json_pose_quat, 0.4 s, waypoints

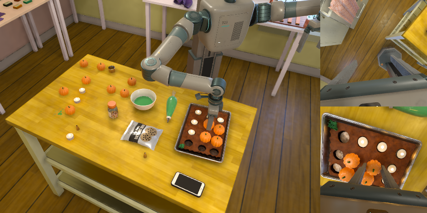R 566 -314 50, 0 0 -100, -87 49 0, 55. L 429 325 323, 0 0 -100, 0 -100 0, 128. Base. Camera 1334 -868 1075, -67 24 -71, 32 95 2
{"right": {"position": [0.566, -0.314, 0.050], "rotation": [0.001, 0.503, -0.864, -0.001], "gripper": 0.055}, "left": {"position": [0.429, 0.325, 0.323], "rotation": [0.000, -1.000, 0.000, 0.001], "gripper": 0.128}, "base": [0.000, 0.000, 0.000]}

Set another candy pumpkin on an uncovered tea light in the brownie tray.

{"right": {"position": [0.565, -0.313, 0.038], "rotation": [-0.002, 0.503, -0.864, 0.002], "gripper": 0.070}}
